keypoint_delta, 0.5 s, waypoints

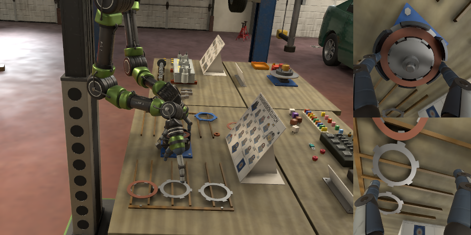R 34 758 1230, 0 100 0, -36 0 93, 126, tips 0 -78 144, 12 88 140, -12 104 128. L 47 750 1529, 0 100 2, 83 -1 55, 126, tips 0 63 145, 12 -67 146, -12 -104 128. Base. Camera 1650, 2 40 92, 100 -5 0

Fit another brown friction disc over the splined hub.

R500500500t500500500i500500499m500500500 L501501500500499500500500501t500498504i500490498m500500500 B500500500
